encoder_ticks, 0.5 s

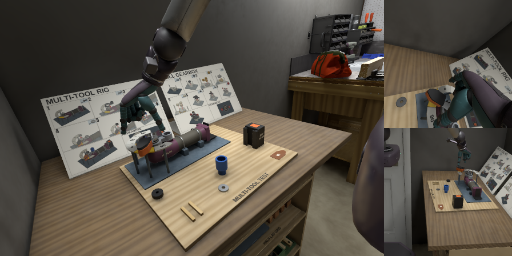R joints 2 50 20 89 36 20 -79, 601 206 179, 0 0 -100, 57 82 0, 69, tips 15 -12 123, 15 101 125, 6 43 74, -10 40 66, -22 39 60. Torso joints 855. Base. Camera 106 313 373, 81 -44 -40, -52 -85 -12
2068,2614,2271,3065,2458,2274,1151,69,15,-12,123,15,101,125,6,43,74,-10,40,66,-22,39,60,855,0,0,2048

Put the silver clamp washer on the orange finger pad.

2194,2609,2351,3156,2455,2315,953,37,15,12,112,15,82,112,6,43,74,-10,40,66,-21,39,60,855,0,0,2048
